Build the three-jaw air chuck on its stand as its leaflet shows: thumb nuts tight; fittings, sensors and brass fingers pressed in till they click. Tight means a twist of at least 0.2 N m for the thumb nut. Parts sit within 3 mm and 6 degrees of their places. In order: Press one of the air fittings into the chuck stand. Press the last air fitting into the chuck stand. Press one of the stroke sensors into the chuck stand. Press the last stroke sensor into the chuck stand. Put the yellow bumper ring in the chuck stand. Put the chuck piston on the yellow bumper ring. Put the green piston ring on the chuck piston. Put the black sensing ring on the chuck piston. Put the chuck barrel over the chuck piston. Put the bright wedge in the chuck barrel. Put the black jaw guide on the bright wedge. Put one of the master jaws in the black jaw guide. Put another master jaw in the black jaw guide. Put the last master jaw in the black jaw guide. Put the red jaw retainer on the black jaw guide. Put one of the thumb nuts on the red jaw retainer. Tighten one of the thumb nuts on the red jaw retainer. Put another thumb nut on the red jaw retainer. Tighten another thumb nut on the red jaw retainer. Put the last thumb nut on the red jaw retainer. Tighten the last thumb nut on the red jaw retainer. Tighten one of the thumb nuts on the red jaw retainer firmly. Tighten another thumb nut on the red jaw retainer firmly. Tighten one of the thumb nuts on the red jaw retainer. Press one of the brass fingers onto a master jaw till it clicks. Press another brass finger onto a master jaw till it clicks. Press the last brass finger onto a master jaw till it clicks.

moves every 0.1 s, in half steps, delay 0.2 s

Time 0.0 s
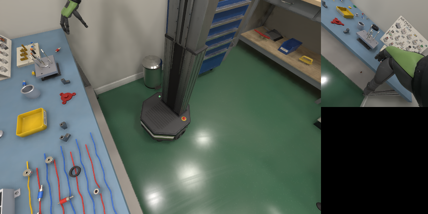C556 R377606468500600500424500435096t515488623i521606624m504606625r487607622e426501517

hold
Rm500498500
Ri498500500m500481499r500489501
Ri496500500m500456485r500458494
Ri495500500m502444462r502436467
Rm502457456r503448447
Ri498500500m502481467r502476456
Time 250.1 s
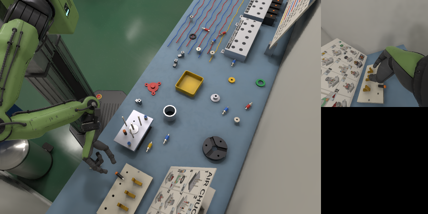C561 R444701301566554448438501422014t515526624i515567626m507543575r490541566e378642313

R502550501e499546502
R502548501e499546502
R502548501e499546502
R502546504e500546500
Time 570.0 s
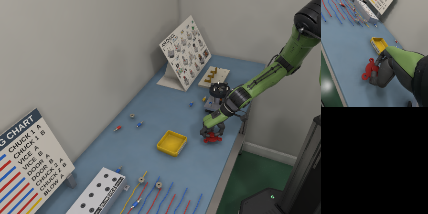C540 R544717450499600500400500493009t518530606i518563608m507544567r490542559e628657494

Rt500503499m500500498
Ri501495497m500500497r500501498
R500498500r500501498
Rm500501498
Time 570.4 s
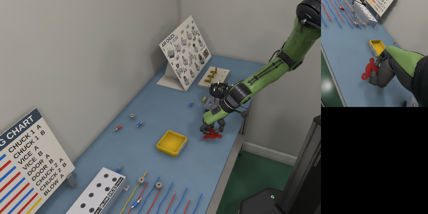C540 R544713449500600500400500493009t518530607i518562608m507544565r490542558e628651493

hold
R498490509502502501500
R493476523503502503500
R488460538503504505500
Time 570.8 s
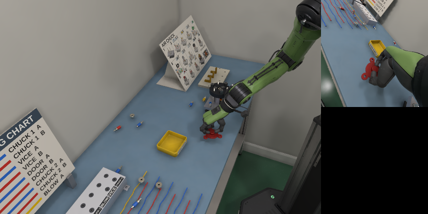C540 R544713450500600500400500493009t518530607i518562608m507545563r490543556e628651494

R486446546505504507500
R484434545505504507500
R483424538503502508500
R485424527503500508500
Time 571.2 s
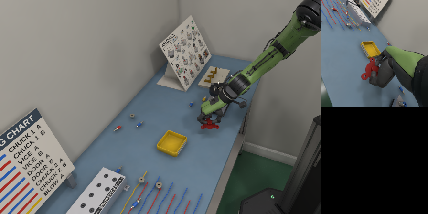C540 R541703458496600503400496495009t518530607i518562608m507545563r490543556e624643504

R491430513
R496440505500500503500
R500450497500498503500
R502468494
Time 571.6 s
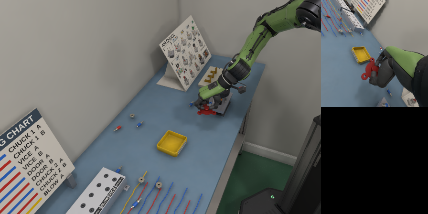C540 R538686463491599504401491495009t518530607i518562608m507545563r490543556e607620522

R503486497
hold
hold
R500500500
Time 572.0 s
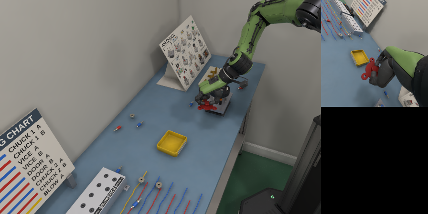C540 R539682462490599504401490495009t518530607i518562608m507545563r490543556e603614524

B500500496
B500500483
B500500466
B500500450
B500500439
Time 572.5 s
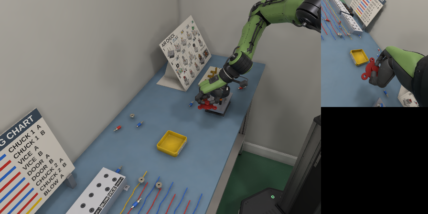C540 R539682464490599505401490496009t518530607i518562608m507545563r490543556e605614525

R502498501 B500500432
B500500430
R500500500 B500500432
B500500440
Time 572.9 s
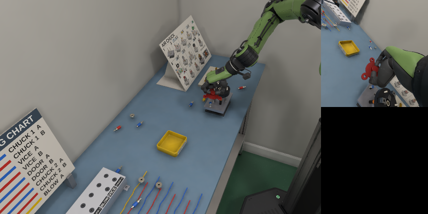C540 R551682485491599506402490516009t518530607i518562608m507545563r490543556e629613532

B500500451
B500500466
B500500483
R498498496
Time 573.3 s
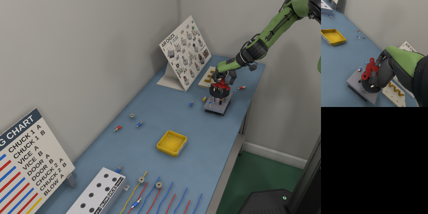C540 R563682499492599507405490530009t518530607i518562608m507545563r490543556e644613534

hold
hold
R500500500
hold
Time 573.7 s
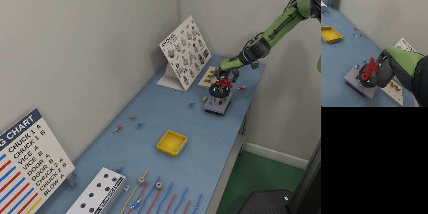C540 R565682502492599508406490533009t518530607i518562608m507545563r490543556e648614534

hold
R496506507500494500500
R492514515498486499500t499504497i501495498r500500499
R489518522497478497500
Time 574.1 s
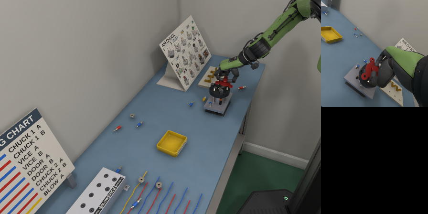C540 R565682502492599508406490533009t518530607i518562608m507545563r490543556e648614534

R489522525497474495500
R491520522497474495500
R493518517495476493500
R494514513495480493500
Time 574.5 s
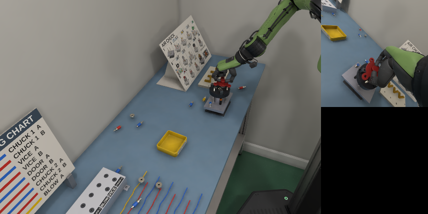C540 R563687506494600505402493517009t517531606i518563608m507545563r490543556e638600540

R496510510495484493500
R499508507495486493500
R499504504497490495500
R499502502
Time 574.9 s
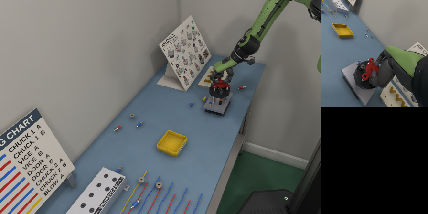C540 R562689509498600501400498503008t517531606i518563608m507545563r490543555e630591542

R500500500498498499500
hold
hold
Rt500503499
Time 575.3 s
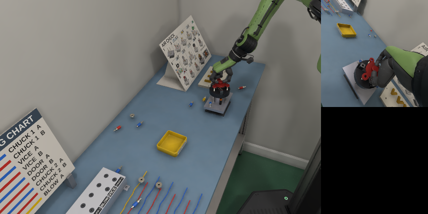C540 R562690509501600500400501500008t517531606i518563608m507545563r490543555e628589542

hold
hold
R498500499499500502500
hold
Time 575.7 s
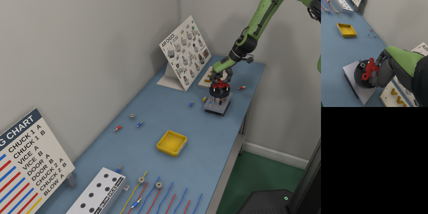C540 R562690509501600500400501500009t517531606i518563608m507545563r490543555e628589542

R499500502499500502500
hold
hold
hold
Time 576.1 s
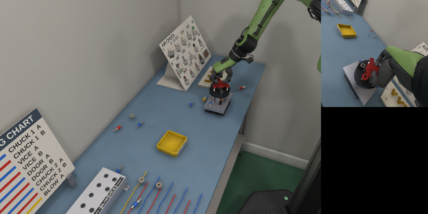C540 R562690509500600499400500500009t517530606i518563608m507545563r490543555e629590542

hold
R501500498
R501502498
R498504499
R498506499
R498508499
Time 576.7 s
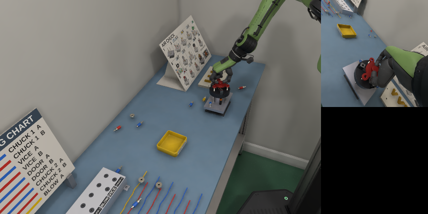C540 R562691509499600498400499500009t517530606i518563608m507545563r490543555e629591542

R500508500
R500508500
R500508500
R500510500
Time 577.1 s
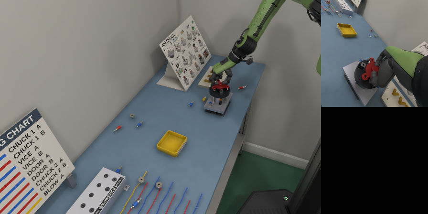C540 R562692509500600499400500500009t517530606i518563608m507545563r490543555e629593542

R500510500
R500508500
R500508500
R500508497
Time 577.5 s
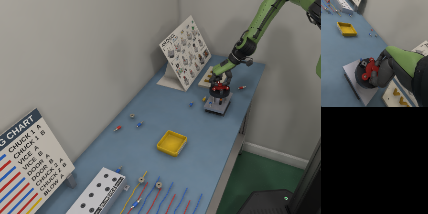C540 R562694510500600499400500500009t517530606i518563608m507545563r490543555e629595542

R500508497
R500506500
hold
R500502500
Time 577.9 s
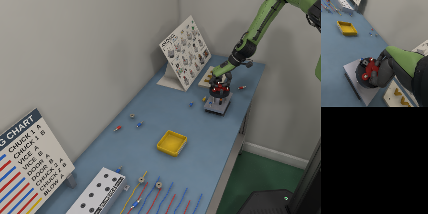C540 R562696509500600499400500500009t517530606i518563608m507545563r490543555e629596542

hold
hold
hold
Rt501502499i501497499
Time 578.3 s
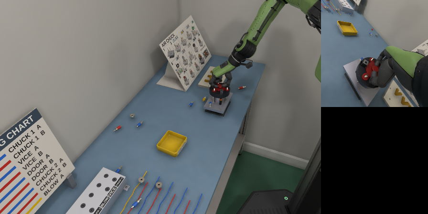C540 R562696509500600499400500500009t517530606i518563608m507545563r490543555e629597542

Rt500501500i500499500
Rt500499500i500501500
Rt499497501i499503500
Rt499496500i499503500
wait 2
Ri500501500
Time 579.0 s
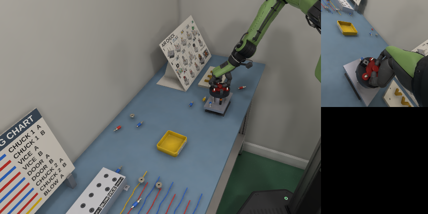C540 R562696509500600499400500500013t517527607i517566608m507545563r490543555e629597542

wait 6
R500496500
R500484500e497484500
R500470500e500468500
R500460500m500500501r500500501e500460500
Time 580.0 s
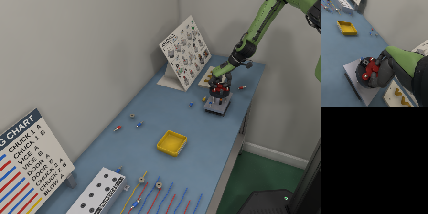C540 R562696509500600499400500500015t517526606i517567608m507545563r490543555e629596542

R501462498m500499505r500498505e500462500
R501474498m500498507r500499505e500474500
Rt501500500m500498508r500499505e500490500
Rm500500506r500499505
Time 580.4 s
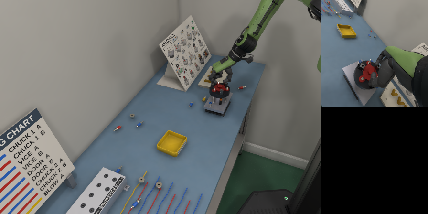C540 R562689509500600499400500500015t517526606i517567608m506545564r490543557e629589542

Rm500500504r500499505
Rr500499504
hold
R500498500t500500501i500501502m500500501
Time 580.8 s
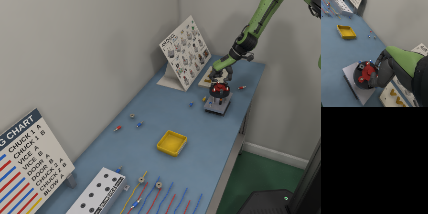C540 R562688509500600499400500500014t517526606i517567608m507543573r490541564e629588542

Rt500495508i498508510
Rt501482516i497522516
Rt501471516i498529514
Rt499469509i500529505
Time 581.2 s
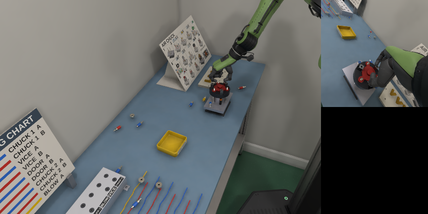C540 R562688509500600499400500500019t518524611i516572615m506543574r490541566e629588542

Rt498478502i501517500
Rt497489499i501508499
Rt498496499
hold
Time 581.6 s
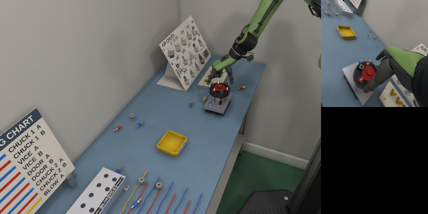C540 R562688509500600499400500500070t516489623i515606624m506543574r490541566e629588542

R498496499503500500500t499508501i499493501
R497488495507504501500t500511501i500488501
R492476493514508502500t500512501i500488501
R491466495520512504500t500512500i500492499
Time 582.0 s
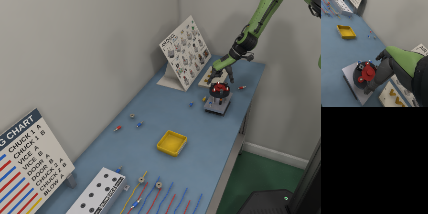C540 R561687509499600501400499501061t515495624i515598626m506543574r490541566e628587542

R485460508525514508500t500512500i500491499
R474460533525518511500t500513500i500489500
R463464558525520514500t500513500i500488500
R455472575524522515500t500506500
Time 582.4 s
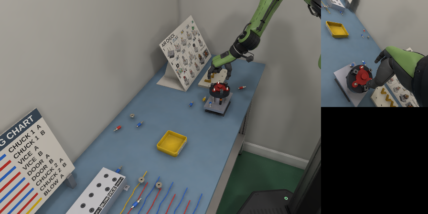C540 R558680511496599515401494509043t515507624i515587625m506543574r490541566e628587542

R453484587520524517500t500503500m500500499r500500499
R453492589517524515500t500499500i500498500m499500500r500500501
R454504592514526512500t500502500i500496500
R452518591509528511500t500504500m500500501r500500501
